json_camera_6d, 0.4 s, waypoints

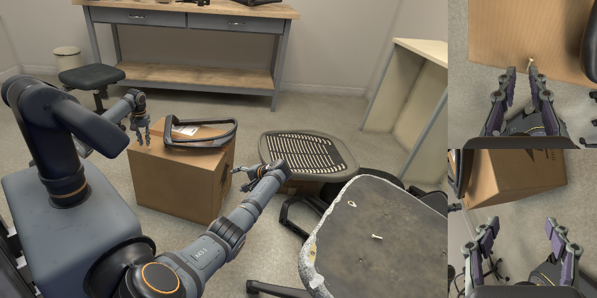R 60 126 1074, -56 22 80, 47 88 8, 70. L -379 -35 1266, -2 81 58, 100 4 -2, 20. Camera 1166, 5 -82 -57
{"right": {"position": [0.060, 0.126, 1.074], "rotation": [0.683, -0.422, 0.597, 0.470, 0.878, 0.083], "gripper": 0.070}, "left": {"position": [-0.379, -0.035, 1.266], "rotation": [0.043, -0.580, 0.814, 0.999, 0.039, -0.024], "gripper": 0.020}}

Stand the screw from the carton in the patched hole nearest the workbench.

{"right": {"position": [0.060, 0.126, 1.074], "rotation": [0.682, -0.422, 0.597, 0.470, 0.879, 0.084], "gripper": 0.070}, "left": {"position": [-0.370, -0.011, 1.266], "rotation": [0.314, -0.482, 0.818, 0.947, 0.220, -0.234], "gripper": 0.023}}
